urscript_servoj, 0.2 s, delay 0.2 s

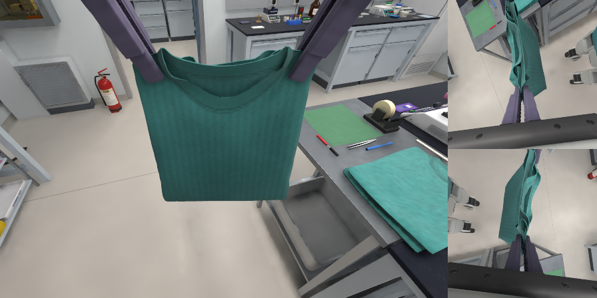R joints 129 39 -87 99 119 -91 -26, 428 -107 1262, 24 26 -94, 97 0 25, 7. L joints 124 38 -81 99 116 -95 -24, 425 101 1262, 24 -26 -94, -97 0 -25, 7. Torso joints 403. Base. Head 0 45. Camera 149 0 1375, 71 0 -70, 0 -100 0
servoj([2.2476, 0.6845, -1.5220, 1.7233, 2.0748, -1.5932, -0.4563]) # right
rq_move(240) # right
servoj([2.1638, 0.6666, -1.4054, 1.7293, 2.0224, -1.6516, -0.4114]) # left
rq_move(241) # left
set_torso([0.403])
set_base([0.000, 0.000, 0.0000])
set_head([0.0018, 0.7807])

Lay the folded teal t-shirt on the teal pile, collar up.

servoj([2.2463, 0.6838, -1.5221, 1.7210, 2.0782, -1.5956, -0.4568]) # right
rq_move(244) # right
servoj([2.1639, 0.6667, -1.4052, 1.7281, 2.0245, -1.6528, -0.4102]) # left
rq_move(243) # left
set_base([0.103, 0.000, -0.0030])
set_head([0.0022, 0.7818])
